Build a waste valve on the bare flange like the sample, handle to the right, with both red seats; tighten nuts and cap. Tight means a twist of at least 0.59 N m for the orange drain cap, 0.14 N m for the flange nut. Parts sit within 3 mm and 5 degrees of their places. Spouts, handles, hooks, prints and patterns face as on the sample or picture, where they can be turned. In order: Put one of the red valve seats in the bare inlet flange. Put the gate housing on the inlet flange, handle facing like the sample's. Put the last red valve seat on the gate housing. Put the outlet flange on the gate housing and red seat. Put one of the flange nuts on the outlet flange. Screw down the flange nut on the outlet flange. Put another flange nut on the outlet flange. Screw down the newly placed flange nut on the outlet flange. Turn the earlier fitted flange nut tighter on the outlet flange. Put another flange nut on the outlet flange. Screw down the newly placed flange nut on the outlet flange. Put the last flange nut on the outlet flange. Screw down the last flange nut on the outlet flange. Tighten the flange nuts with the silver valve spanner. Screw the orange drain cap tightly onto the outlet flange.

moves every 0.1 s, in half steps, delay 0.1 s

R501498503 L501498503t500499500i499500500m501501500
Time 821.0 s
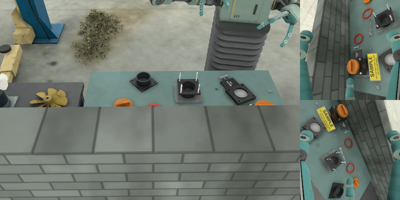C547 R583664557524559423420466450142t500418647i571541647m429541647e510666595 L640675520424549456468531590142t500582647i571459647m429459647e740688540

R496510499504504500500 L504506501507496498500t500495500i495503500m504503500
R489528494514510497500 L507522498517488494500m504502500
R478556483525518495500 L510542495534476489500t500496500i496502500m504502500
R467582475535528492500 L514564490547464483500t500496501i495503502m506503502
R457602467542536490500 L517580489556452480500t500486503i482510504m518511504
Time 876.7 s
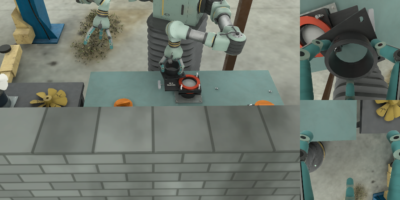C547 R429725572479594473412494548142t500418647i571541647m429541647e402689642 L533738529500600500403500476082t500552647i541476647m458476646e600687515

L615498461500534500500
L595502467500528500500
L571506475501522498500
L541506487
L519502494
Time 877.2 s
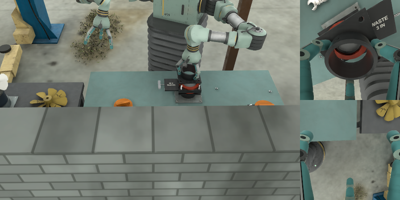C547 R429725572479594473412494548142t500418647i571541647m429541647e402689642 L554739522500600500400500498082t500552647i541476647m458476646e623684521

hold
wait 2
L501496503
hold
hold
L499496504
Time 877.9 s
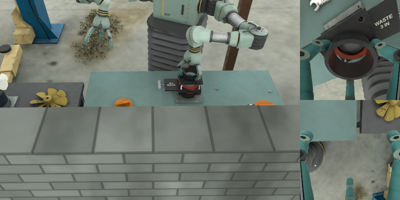C547 R429725571479594473412494548142t500418647i571541647m429541647e402689641 L555739521500600500400500499082t500552647i541476647m458476646e625684521

hold
hold
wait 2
L502500501
L501504503
L501510503499500502500
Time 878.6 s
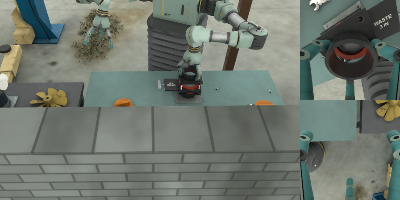C547 R429725571479594473412494548142t500418647i571541647m429541647e402689641 L555739522500600500400500499082t500552647i541476647m458476646e625684521

L501512503
L501512503
L501510503
L501510503
L501510503
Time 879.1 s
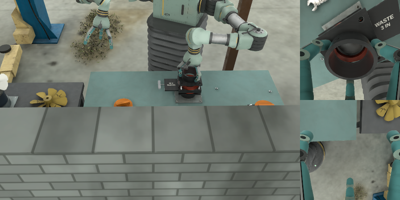C547 R429725571479594473412494548142t500418647i571541647m429541647e402689641 L555742522499600500400499499082t500552647i541476647m458476646e625686521

L501508503
hold
hold
hold
L501512503498500499500
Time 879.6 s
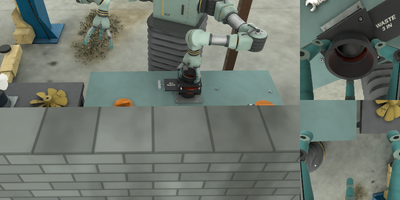C547 R429725571479594473412494548142t500418647i571541647m429541647e402689641 L555744522499600500400499499082t500552647i541477647m458476646e625687521

L501524503499500497500
L501524503
hold
hold
hold
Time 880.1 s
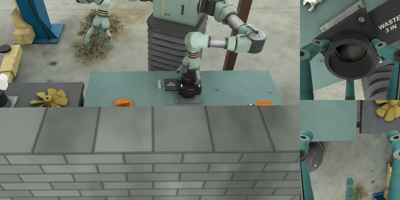C547 R429725571479594473412494548142t500418647i571541647m429541647e402689642 L555748522501600500400501499082t500552647i541477647m458476646e625689521

Lt500488499i483509497m517509497
Lt500496500i494503500m506503500
Lt500501500i501500500m499500500
Lt500502500i502499500m498499500
Lt500503500i502499500m497499500
Lt500504500i503498500m497498500
Lt500505500i507496500m494496500
Lt500502500i506496500
hold
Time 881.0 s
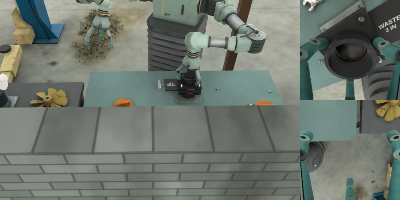C547 R429725572479594473412494548142t500418647i571541647m429541647e402689642 L555748522501600500400501499096t500558647i548473647m452473647e625689521

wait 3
L502496501
L502484501
L502468501
L501448503
L501438503
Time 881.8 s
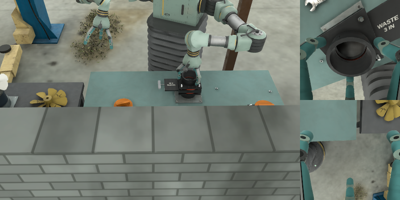C547 R429725571479594473412494548142t500418647i571541647m429541647e402689641 L555745522501600499400500499100t500558647i550471647m450471647e625688521

L501452503
L501472503
hold
hold
hold
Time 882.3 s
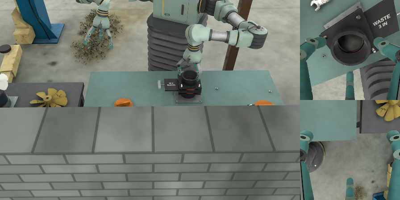C547 R429725572479594473412494548142t500418647i571541647m429541647e402689641 L555738522501600500400501499100t500558647i550471647m450471647e625683521

L509482493497506501500t500494500i497501500m504502500
L521466478495516502500t500487500i490505500m510506500
L547470449486532503500m510506500
L570486421477548504500i492505500m504502500
L588504400474562501500m503502500
L594516392475566497500t500497499i496502499m505503499
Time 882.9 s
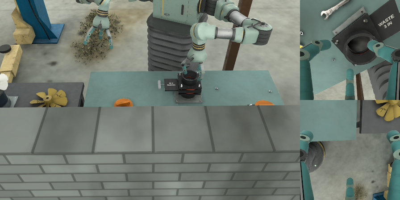C547 R429725572479594473412494548142t500418647i571541647m429541647e402689641 L560734514498600493401499514078t500546647i541476647m459476647e632679524

L590540395484564492500t500492498i491505498m511506498
L584566401496560488500t500501500i500501500m501500500
L575590408507554488500t500503501i502499501m497498501
L568602414513552488500i504498501
L563606423518548492500
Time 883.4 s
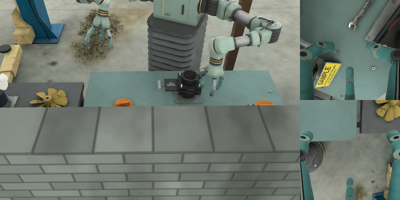C547 R429725572479594473412494548142t500418647i571541647m429541647e402689641 L579744492498599486417506556070t500544646i537479647m463479646e644683531

L558602430519544494500
L545588448516532497500
L529568468511522498500
L516540487
hold
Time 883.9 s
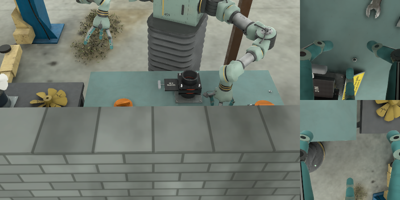C547 R429725571479594473412494548142t500418647i571541647m429541647e402689641 L590765479500600500436500577073t500545647i539478647m461477647e639690528

hold
L499498502
hold
hold
hold
L499512502
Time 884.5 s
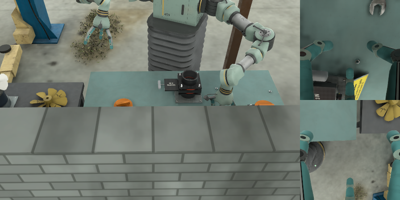C547 R429725571479594473412494548142t500418647i571541647m429541647e402689642 L591767478500600500438500578073t500545647i539478647m461477647e638691528

L499526504
L499538504
L498536506
L498524510
L498512516
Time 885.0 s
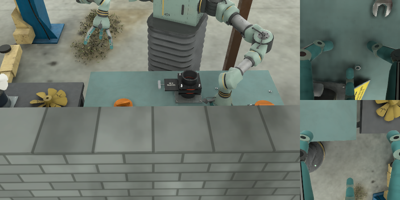C547 R429725571479594473412494548142t500418647i571541647m429541647e402689642 L590773479500600500438500578073t500545647i539478647m461477647e638694527

L498502527
L498498535
L499496542
L499496544
L497498542
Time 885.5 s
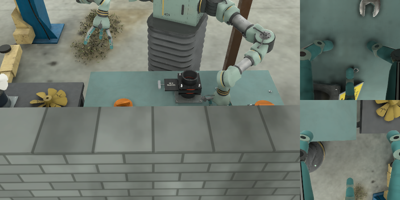C547 R429725571479594473412494548142t500418647i571541647m429541647e402689641 L590775485500600500438500579073t500545647i539478647m461477647e640694529

L498498535
L497498525
hold
hold
hold
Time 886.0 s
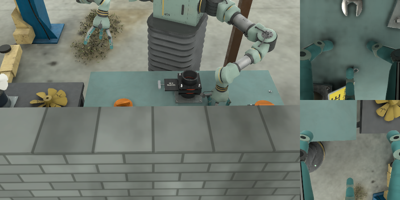C547 R429725571479594473412494548142t500418647i571541647m429541647e402689641 L589775490500600500438500578073t500545647i539478647m461477647e643694531

hold
L501472503498498499500t500493494i493504491m507504491
L503444503498496499500t500489489i489506486m510506486
L507404505499486502500t500488487i490506488m510506488
L512382509500472500500t500490492i491505494m509506494
L523388513500448500500i491505498m510506498
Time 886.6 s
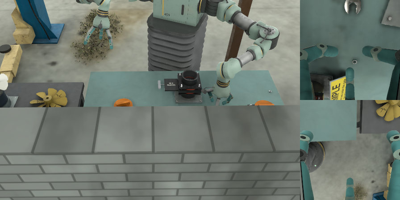C547 R429725571479594473412494548142t500418647i571541647m429541647e402689641 L590765490500600500434500576047t500532635i527484634m473484634e645691532

L534418517500426500500i495503499m507504499
L542466520500410500500t500497499i495503499m505503499
L544510520500404500500t500494499i496503500m504502500
L540562519500416500500t500495500i498501500m501500500
L530596516500432500500t500494497i494503496m506503496
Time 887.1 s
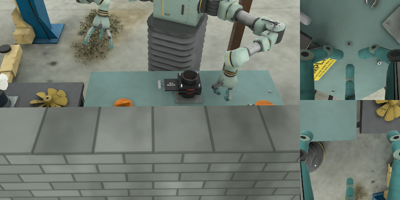C547 R429725572479594473412494548142t500418647i571541647m429541647e402689641 L597754494500600499404500529028t500524632i519490633m482490633e652687537

L519602511500458500500t500498500i498501500m501501500
L509582505t500497498i495503497m505503497
L503548503t500492496i488507493m511507493
L501522503500498500500t500499500i499501500m501500500
Lt500502503i505497504m495497504
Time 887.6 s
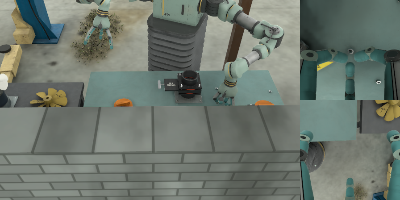C547 R429725571479594473412494548142t500418647i571541647m429541647e402689641 L600772495500600500400500505009t500516629i509495627m491495627e653694539

hold
hold
L499510504500496500500m498499501
L499524504500494500500
L499532504
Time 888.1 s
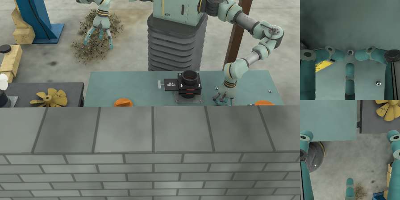C547 R429725571479594473412494548142t500418647i571541647m429541647e402689641 L600773495500600500400500503022t500520633i516491633m484490632e653695539

L501532503500496500500
L501520503
L501510503
hold
hold
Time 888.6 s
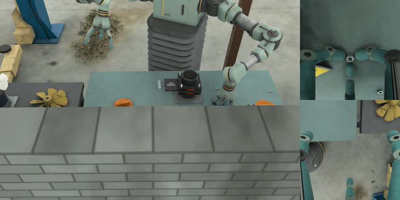C547 R429725571479594473412494548142t500418647i571541647m429541647e402689641 L600778495500600500400500501022t500520633i516491633m483490633e652697538

hold
Lt500494500i496502500m504503500
hold
Li496503500m504502500
Lt500496500i496503500m505502500
Lt500496500i496503500m504502500
Lt500501500i499500500m501500500
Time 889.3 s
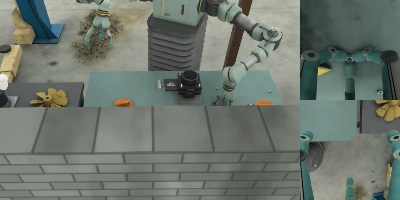C547 R429725571479594473412494548142t500418647i571541647m429541647e402689641 L600778495500600500400500501011t500513633i512493633m488493633e652697538

L499500502t500499498i497501497m503502497
Lt500498497i495502496m504503496
Lt500497498
Li496502498
hold
